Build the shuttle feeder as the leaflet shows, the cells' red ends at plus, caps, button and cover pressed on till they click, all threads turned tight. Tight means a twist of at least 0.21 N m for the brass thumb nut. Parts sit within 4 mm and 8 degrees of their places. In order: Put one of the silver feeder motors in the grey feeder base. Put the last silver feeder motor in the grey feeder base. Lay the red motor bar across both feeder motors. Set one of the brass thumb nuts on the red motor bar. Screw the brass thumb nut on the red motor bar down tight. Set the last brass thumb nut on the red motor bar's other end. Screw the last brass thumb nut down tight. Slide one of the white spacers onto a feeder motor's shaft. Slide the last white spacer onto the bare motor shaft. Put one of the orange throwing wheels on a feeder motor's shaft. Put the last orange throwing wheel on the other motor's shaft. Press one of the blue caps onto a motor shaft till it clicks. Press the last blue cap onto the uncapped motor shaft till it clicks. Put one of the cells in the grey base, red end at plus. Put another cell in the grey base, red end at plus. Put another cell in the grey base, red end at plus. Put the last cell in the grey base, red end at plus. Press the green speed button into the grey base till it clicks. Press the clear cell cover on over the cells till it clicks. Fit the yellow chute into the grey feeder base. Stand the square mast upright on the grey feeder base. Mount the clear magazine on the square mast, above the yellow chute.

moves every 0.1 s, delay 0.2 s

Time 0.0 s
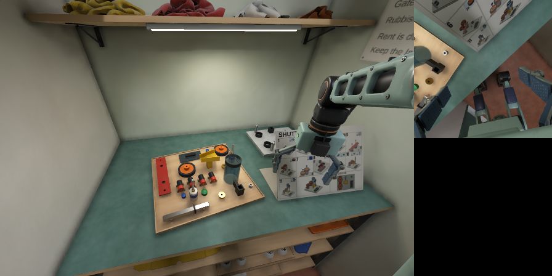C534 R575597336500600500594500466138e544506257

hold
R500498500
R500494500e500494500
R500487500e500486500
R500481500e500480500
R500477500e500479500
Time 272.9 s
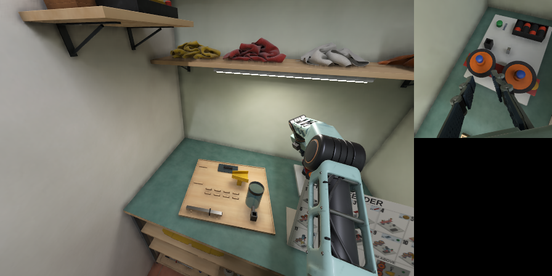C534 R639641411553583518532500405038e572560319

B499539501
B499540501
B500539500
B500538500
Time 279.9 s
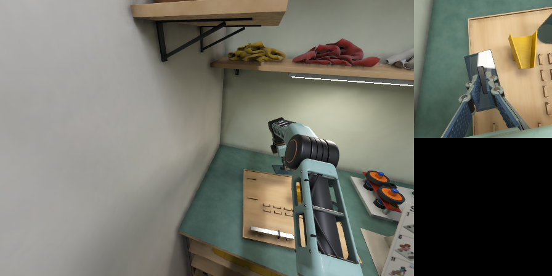C534 R611650404541591500500500400013e563561323

R525468492500484500500
R533473490500484501500
R540481487500484501500
R544489485500485500500
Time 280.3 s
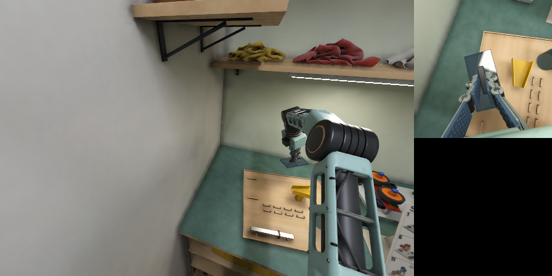C534 R619634402540591510525499403013e568547313

R543496486500489500500
R537502488500493500500
R526507492
R515509495
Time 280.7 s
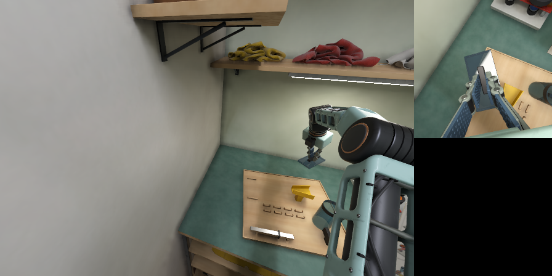C534 R637628396536592518545500411013e579543305

hold
R501501499
hold
R500500500
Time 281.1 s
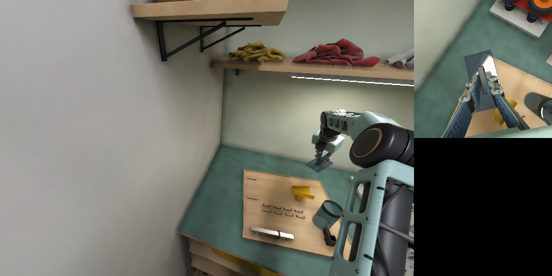C534 R644631393535592519548500412013e583544303

hold
B500498500
B500496500
B500492500
B500489500
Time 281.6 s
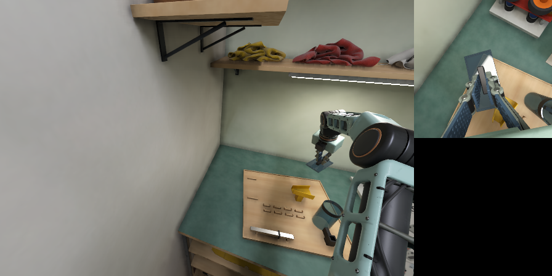C534 R644631393536591519548500412013e583544303

B500486500
B500483500
B500481500
B500478500
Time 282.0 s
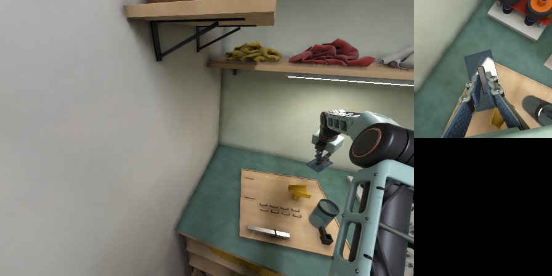C534 R644631393536591519548500412013e583544303

B500475500
B500472500
B500470500
B500468500
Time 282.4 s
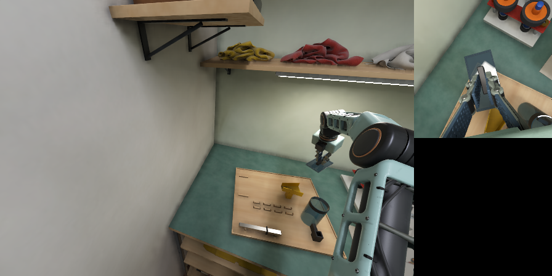C534 R644631393536591519548500412013e584544303

B500467500
B500466499
B500464499
B500462500
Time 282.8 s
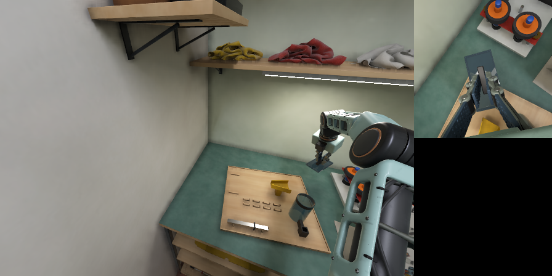C534 R644631393536591519548500412013e584544303

B500462500
B500461500
B500461500
B500461500
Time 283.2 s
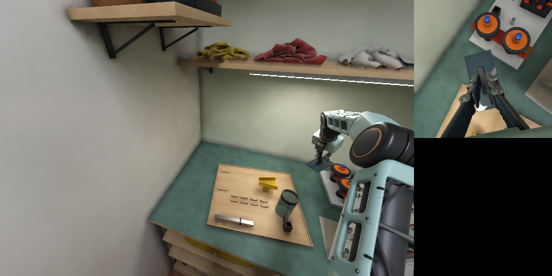C534 R644631393536591519548500412013e583544303

B500461500
B500462500
B500463500
B500463500
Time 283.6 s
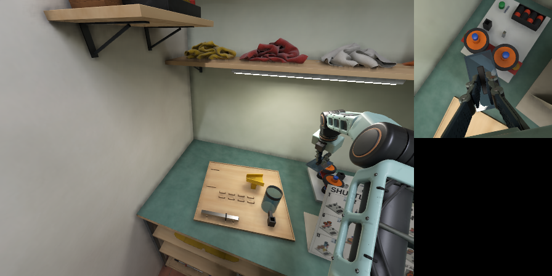C534 R644631393536591519548500412013e583544303

B500464500
B500466500
B500468500
B500469500
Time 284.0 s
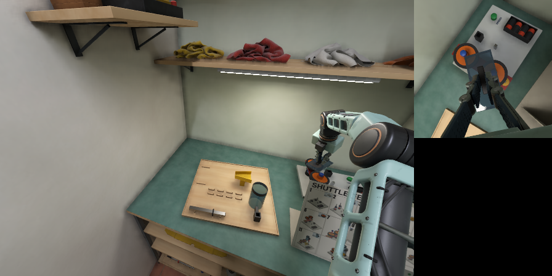C534 R644631393536591519548500412013e585544302

B500471499
B500474499
B500477500
B500479500
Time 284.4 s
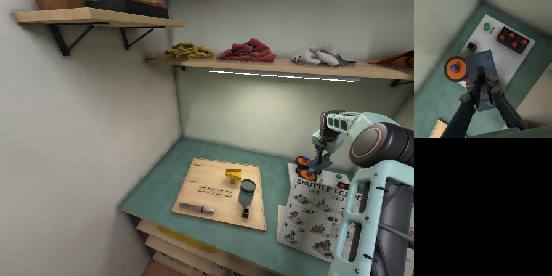C534 R644631393536591519548500412013e583544303

B500482500
B500485500
B500488500
B500491500
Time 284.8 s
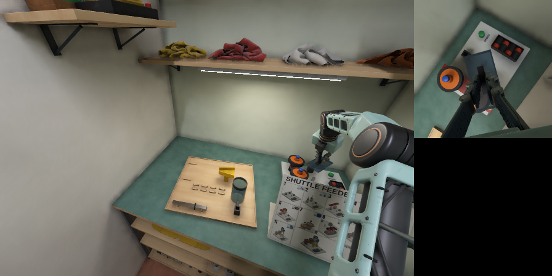C534 R644631393536592519548500412013e583544303

B500495500
hold
hold
R506495498
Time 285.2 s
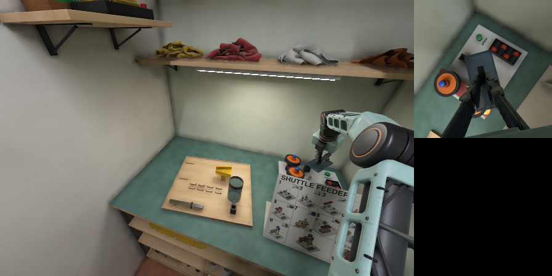C534 R644631393536592519548500412013e583544303

R515491495500499500500
R528492490500494500500
R537498488500488500500
R540503487501484500500
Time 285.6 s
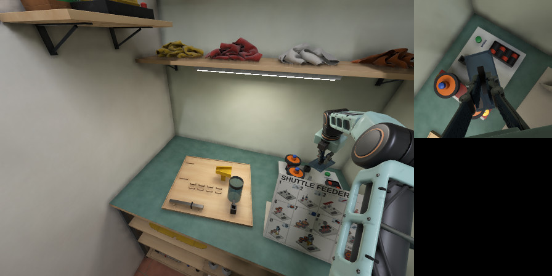C534 R647629392536591519548499412013e584544302

R536507488501483500500
R532511489500482500500
R528518491500482500500
R524525493500482500500
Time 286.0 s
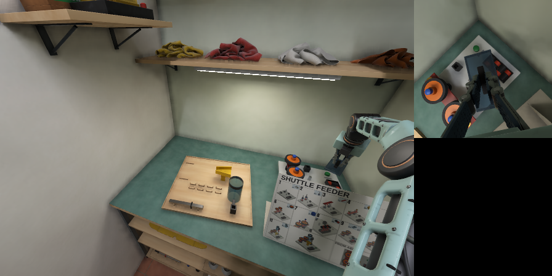C534 R663630387531591526566500425013e595548296

R519529494501482500500
R513534496501482500500
R509538497500483499500
R506541498500486499500
